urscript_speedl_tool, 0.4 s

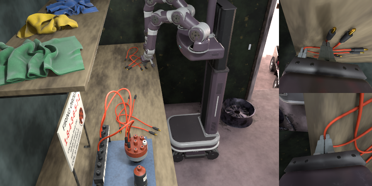R 30 999 1932, -1 100 0, -96 -1 -28, 6. L -18 987 1778, -22 81 55, -93 -1 -36, 1. Base. Camera 1831, -3 58 81, 100 6 0

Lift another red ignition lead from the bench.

speedl(in_tool([0.000, 0.000, -0.061, 0.00, 0.00, -0.04]), a=5) # right
rq_move(255) # right
speedl(in_tool([0.006, 0.000, 0.008, 0.00, 0.00, 0.00]), a=5) # left
rq_move(240) # left
set_base([0.000, 0.000, 0.000])
